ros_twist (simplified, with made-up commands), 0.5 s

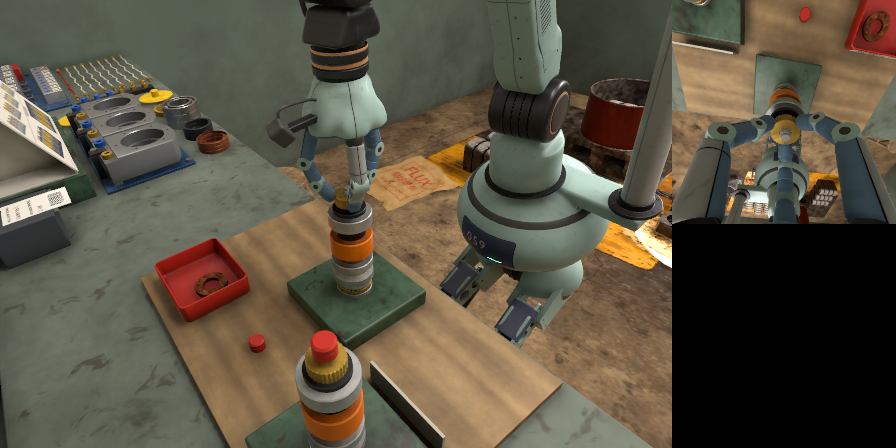R 468 89 1065, 0 0 -100, -35 -94 0, 29, tips 0 -20 146, 20 12 146, -20 13 147. Base. Camera 734 474 1365, -43 -68 -60, -81 58 -7

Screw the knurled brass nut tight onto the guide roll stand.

twist: {linear: {x: 0.001, y: -0.002, z: -0.001}, angular: {x: 0.02, y: 0.00, z: -1.39}}
gripper: {position: 0.014}
thumb: {thumb_x: 0.000, thumb_y: 0.000, thumb_z: 0.000}
index: {index_x: 0.000, index_y: 0.000, index_z: 0.000}
middle: {middle_x: 0.000, middle_y: 0.000, middle_z: 0.000}
cmd_vel: {linear: {x: 0.000, y: 0.000}, angular: {z: 0.000}}
